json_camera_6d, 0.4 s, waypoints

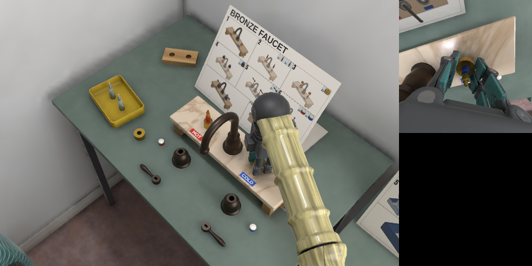R 165 81 1179, 1 57 82, 18 81 -56, 33. Camera 1129, -1 -57 -82
{"arm": {"position": [0.165, 0.081, 1.179], "rotation": [0.984, -0.154, 0.091, 0.179, 0.810, -0.559], "gripper": 0.033}}

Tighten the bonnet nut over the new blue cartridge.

{"arm": {"position": [0.165, 0.081, 1.178], "rotation": [0.997, 0.062, -0.056, -0.083, 0.822, -0.564], "gripper": 0.000}}
